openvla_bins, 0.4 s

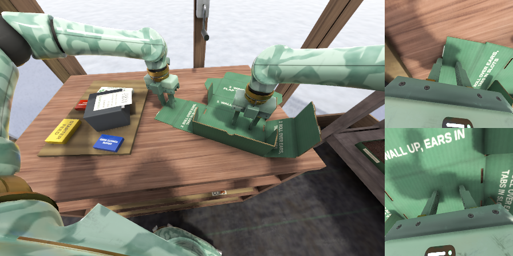R 180 -14 460, 0 61 79, 93 30 -23, 49. L -100 -99 525, 7 62 78, 92 26 -29, 32. Base. Camera 371, 0 -61 -79

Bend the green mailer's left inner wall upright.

128 128 128 128 128 128 115 132 118 111 128 128 128 71 128 128 128
